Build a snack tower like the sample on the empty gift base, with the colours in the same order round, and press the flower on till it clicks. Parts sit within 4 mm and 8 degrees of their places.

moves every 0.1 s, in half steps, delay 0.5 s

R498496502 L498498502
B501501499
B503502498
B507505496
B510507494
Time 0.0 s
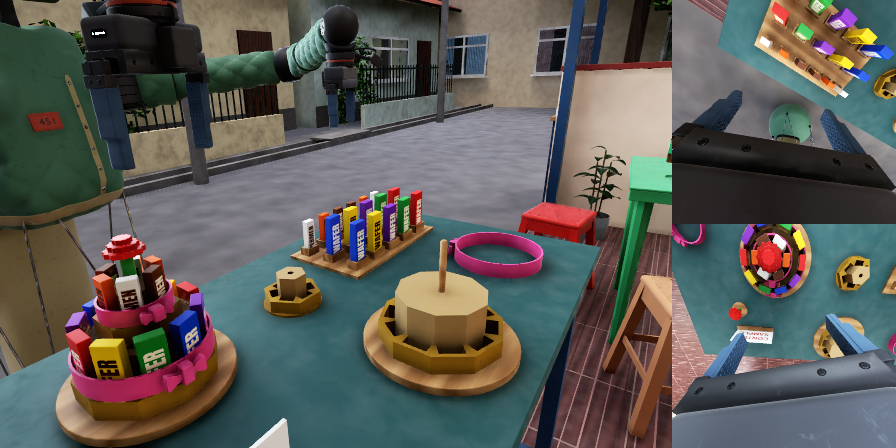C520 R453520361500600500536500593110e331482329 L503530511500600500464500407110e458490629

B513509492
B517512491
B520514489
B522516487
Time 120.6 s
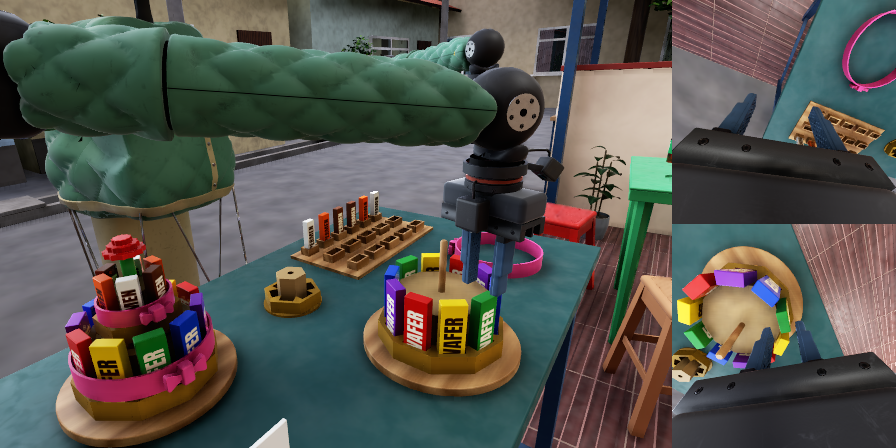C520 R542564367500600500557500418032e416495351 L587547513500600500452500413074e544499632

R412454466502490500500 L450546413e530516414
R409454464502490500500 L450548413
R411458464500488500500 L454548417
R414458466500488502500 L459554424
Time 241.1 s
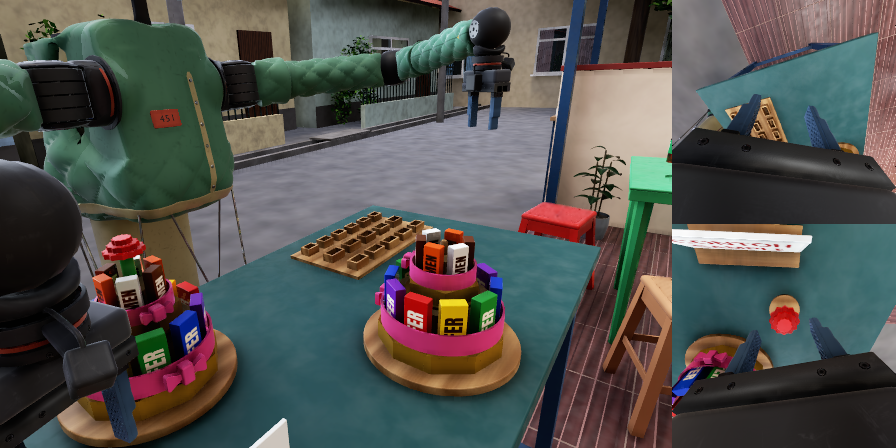C520 R444577314500600500459500409069e320504339 L588535506500600500537500407062e547497625

R498518502
hold
hold
R500496502500500500474
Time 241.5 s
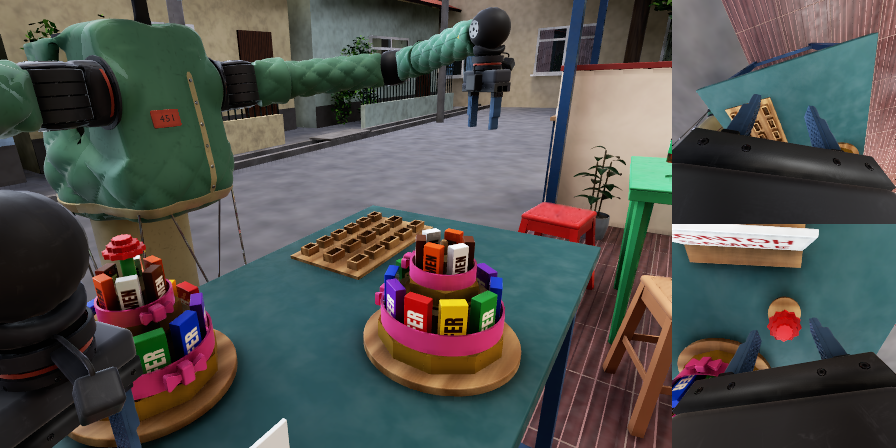C520 R444585314500600500460500408069e321505339 L588535506500600500537500407062e547497625

hold
hold
R498498500500500500491
hold
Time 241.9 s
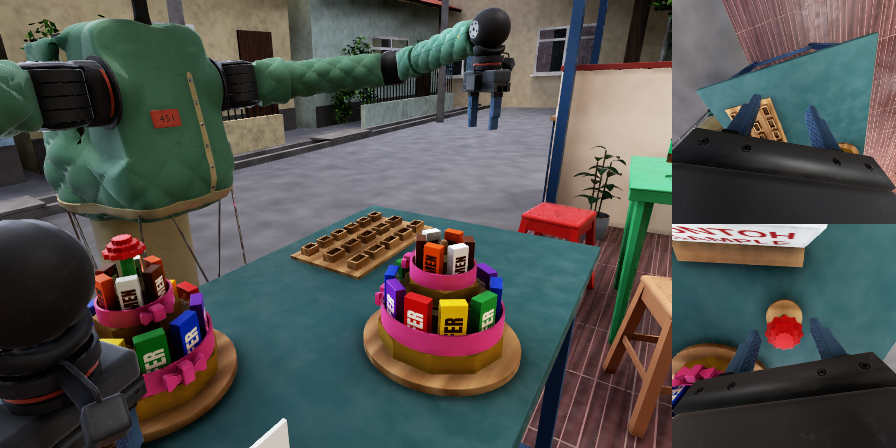C520 R443587314500600500460500408069e321506339 L588535506500600500537500407062e547497625

hold
hold
R498482502
R498466502
R500448504
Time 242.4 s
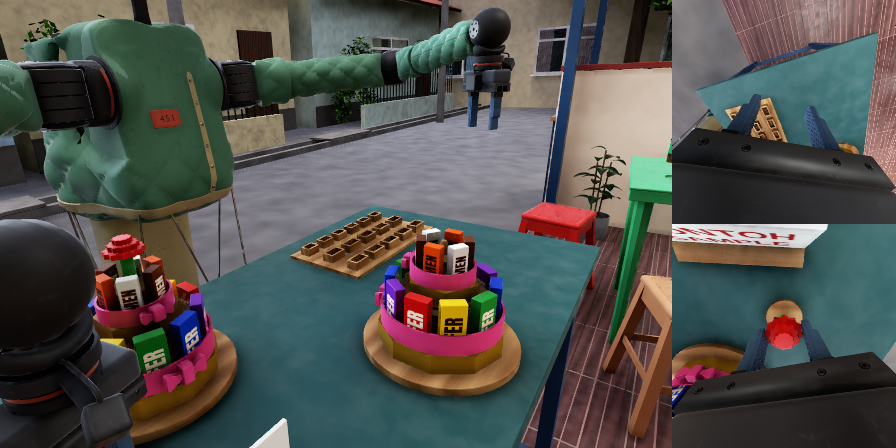C520 R444587314500600500460500408047e321506339 L588535506500600500537500407062e547497625

R505440507
R516444514
R527456523
R544464537
R560468548e567486486 Le506502485
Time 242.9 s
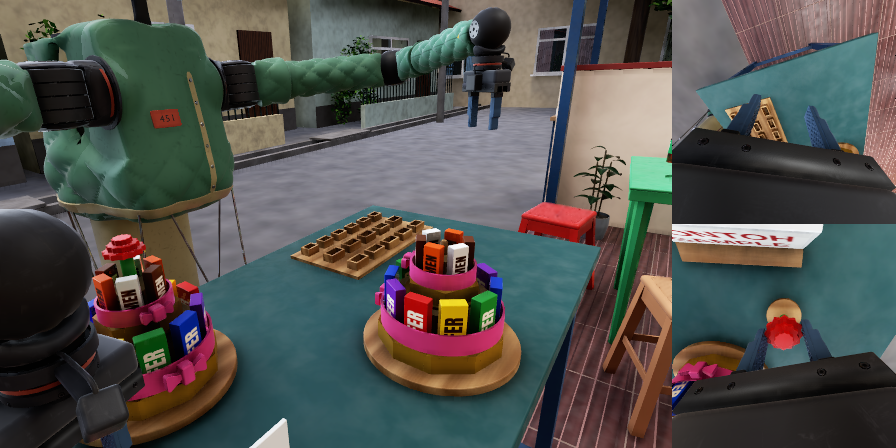C520 R443583314500600500460500408047e320505339 L588535506500600500537500407062e547497625

R573468556e583482487
R577466562
R578466566
R580464567
